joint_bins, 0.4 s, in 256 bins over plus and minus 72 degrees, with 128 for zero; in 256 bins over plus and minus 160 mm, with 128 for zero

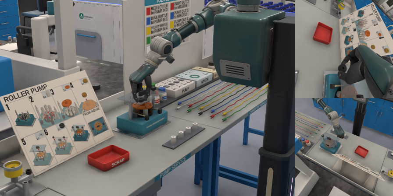R joints 92 39 -113 111 74 -34 16, 475 7 174, -1 -2 -100, 45 89 -2, 10, tips 15 30 124, 16 65 125, 7 45 63, -10 43 56, -22 42 51. Torso joints 785. Base. Camera -528 1342 768, 55 -76 -33, -81 -59 0

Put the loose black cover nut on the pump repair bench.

101 125 152 145 74 76 205 0 128 128 128 128 128 128 128 128 128 128 128 128 128 128 128 129 128 128 128
